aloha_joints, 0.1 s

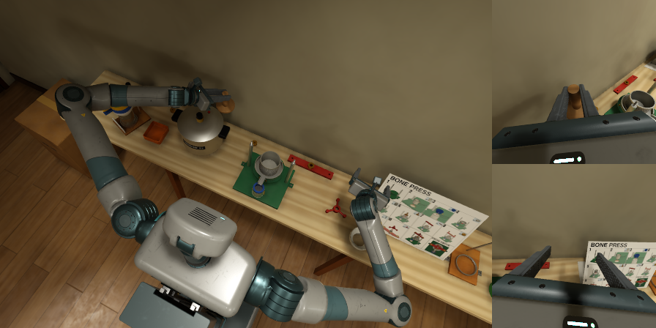R joints 33 59 -21 130 33 -86 -129, 644 -421 348, 81 -14 -57, -17 -99 0, 115. L joints 119 60 -132 113 45 -17 -121, 727 284 372, 75 -44 -49, -50 -86 0, 27. Torso joints 783. Base. Camera -35 -141 1411, 43 16 -89, 44 -90 5
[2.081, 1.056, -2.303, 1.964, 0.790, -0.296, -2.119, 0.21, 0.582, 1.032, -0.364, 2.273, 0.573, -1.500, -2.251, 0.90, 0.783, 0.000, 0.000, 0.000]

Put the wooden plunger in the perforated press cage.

[2.076, 1.050, -2.269, 1.993, 0.796, -0.333, -2.113, 0.16, 0.582, 1.032, -0.365, 2.274, 0.572, -1.500, -2.251, 0.90, 0.783, 0.000, 0.000, 0.000]
